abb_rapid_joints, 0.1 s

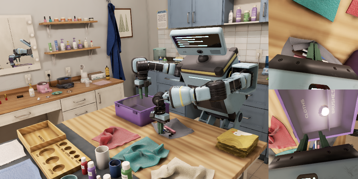R joints 137 44 -93 104 -76 96 -30, 497 -215 180, -1 -1 -100, -100 0 1, 37. L joints 121 6 -102 70 95 -80 63, 571 3 18, 0 0 -100, 0 -100 0, 2. Torso joints 368. Base. Camera 1397 818 619, -60 -75 -27, -77 64 -7
T_ROB_R: MoveAbsJ [136.8,44.2,-93.4,103.6,-75.9,95.9,-30.5], vmax, fine, tool0;
T_ROB_R: g_MoveTo 37.0;
T_ROB_L: MoveAbsJ [121.1,6.1,-101.6,69.5,94.8,-79.8,63.0], vmax, fine, tool0;
T_ROB_L: g_MoveTo 1.7;
Set_torso [367.5];
Set_base [0.0,0.0,0.0];

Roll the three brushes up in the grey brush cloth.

T_ROB_L: MoveAbsJ [120.9,6.2,-101.4,69.4,94.8,-79.6,62.8], vmax, fine, tool0;
T_ROB_L: g_MoveTo 41.0;
Set_base [0.0,-0.2,0.0];
